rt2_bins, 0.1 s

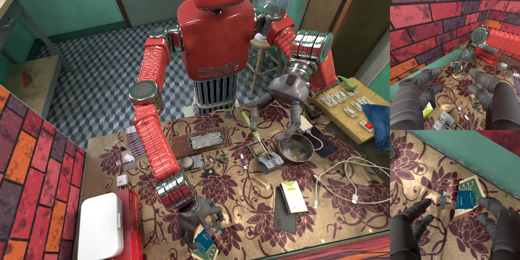R 817 -216 58, 27 18 -95, 55 -84 0, 90, tips 18 -53 147, 18 53 147, -18 54 147, -18 -53 147. L 661 -5 290, 61 -61 -50, -71 -70 -1, 50, tips 18 33 147, 18 -33 147, -18 -33 147, -18 33 147. Camera 904 -186 744, -55 1 -84, 18 98 -11

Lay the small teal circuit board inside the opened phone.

0 119 131 130 132 127 138 82 128 130 128 128 126 128 128 126 128 128 130 128 128 128 128 128 128 128 154 128 128 128 128 128 128 128 128 128 128 128 128
